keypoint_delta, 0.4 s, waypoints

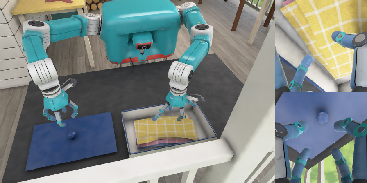R -294 573 478, 1 100 -1, 20 -1 -98, 55, tips 0 -34 123, 34 0 123, 0 34 123, -34 0 123. L 138 642 542, 0 100 -2, 40 -2 -92, 47, tips 0 30 123, 95 0 109, 0 -30 123, -96 0 108. Base. Camera 719, -2 69 73, 100 3 0

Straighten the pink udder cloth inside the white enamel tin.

R500500500500500504501500495t500500500i500500500m500500500r500500500 L500555503500499504504499496t500500500i501500499m500500500r500500501 B500500500
